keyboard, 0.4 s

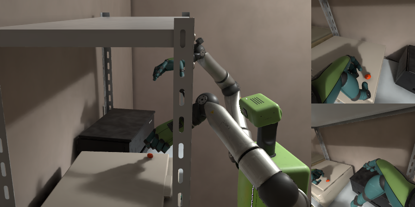R 58 282 1397, -16 68 -72, -96 -27 -4, 96, tips 15 -12 123, 21 106 124, 4 106 125, -13 107 122, -28 104 102. L 1 438 1048, -33 83 45, 81 1 59, 20, tips 16 -22 106, 17 -71 107, 6 -44 74, -10 -40 66, -21 -39 59. Camera 640, 0 27 96, 100 1 0

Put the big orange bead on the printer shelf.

L> a11 f17 w9 k1 e2 l1 index 0 -2 2 ring 0 0 1 little 0 0 1
